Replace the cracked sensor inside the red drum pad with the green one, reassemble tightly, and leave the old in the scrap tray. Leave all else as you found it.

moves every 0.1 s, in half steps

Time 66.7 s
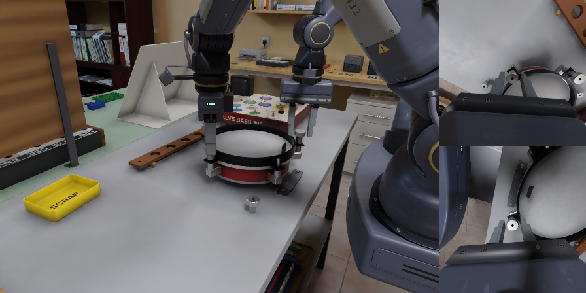C523 R548569424499600499403500525034e598449431 L495569401500600500508500600034e515467339

R502500501500618500500 L502498501500618500500
R500500500500610500481 L503500499500610500480
R501498498500570500500 L503498499502572501500
R503498499502526501500
L502498501500502500500
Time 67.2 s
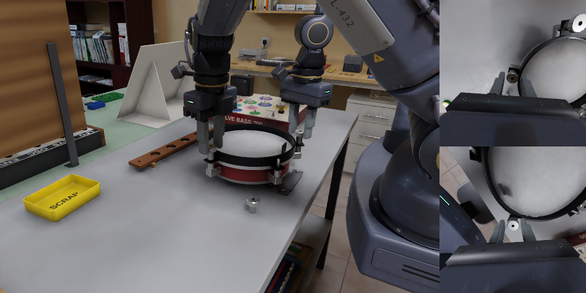C523 R548569424499600500439499579034e598449423 L495569401500600501567500575030e512470335

hold
hold
hold
hold
R502500501498490499500 L502500501500492500500
R502500501498450499500 L502500501500450500500
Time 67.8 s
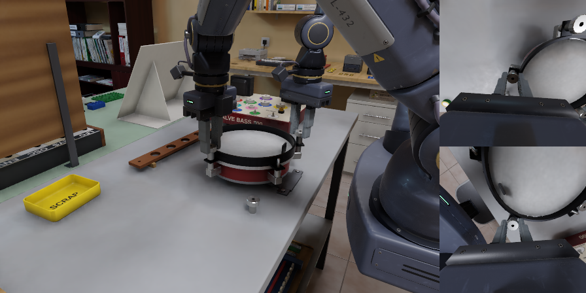C523 R548569424499600500436499577025e598449424 L495569401500600500565500576023e512470336

R502498501500404500500 L502500501500406500500
R502500501500386500500 L502500501500386500500
R502500501500380500500 L502500501500380500500
R502500501500378500500 L502500501500378500500
R500500500500378500500 L502500501500378500500
